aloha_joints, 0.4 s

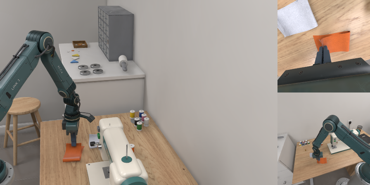R joints -4 50 106 0 24 59, 450 28 38, -1 0 -100, -82 -57 1, 2. Camera -417 -744 784, 81 42 -40, 47 -88 3
[-0.063, 0.878, 1.853, 0.000, 0.420, 1.031, 0.02]

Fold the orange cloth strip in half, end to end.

[-0.058, 0.932, 1.825, -0.002, 0.380, 1.027, 0.04]
